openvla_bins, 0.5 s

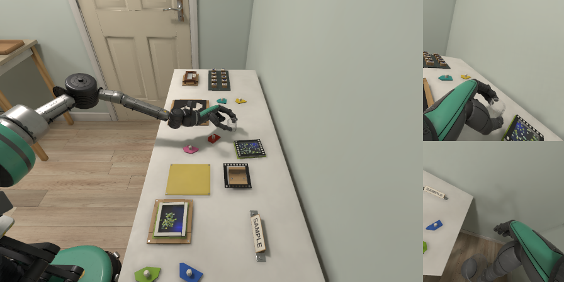R -164 262 254, -1 74 67, 95 21 -21, 96, tips 15 -12 123, 21 106 124, 4 106 125, -13 107 122, -28 104 102. L 80 -70 886, 85 51 12, -39 77 -51, 32, tips 15 -20 125, 24 -67 126, 6 -66 125, -10 -43 56, -22 -42 51. Base. Camera 1410, 1 -73 -68

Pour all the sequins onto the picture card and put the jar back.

128 128 128 128 128 128 255 128 128 128 128 128 128 128 128 128 128 128 128 128 128 128 129 143 143 126 127 127 45 128 128 128 128 128 128 128 128 128 128 128 128 128 128 128 128 128 128
